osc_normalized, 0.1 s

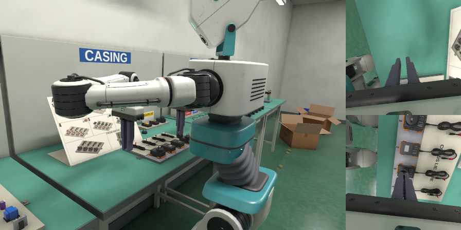R 312 -108 890, 0 0 -100, 100 1 0, 3. L 339 220 900, 0 0 -100, 100 0 0, 16. Base. Camera -264 782 1227, 56 -80 -23, -81 -58 5

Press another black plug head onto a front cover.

[-0.003, 0.004, -0.040, 0.000, 0.000, 0.000, 1.00, 0.000, 0.000, 0.000, 0.000, 0.000, 0.000, 0.75, 0.000, 0.000, 0.000]
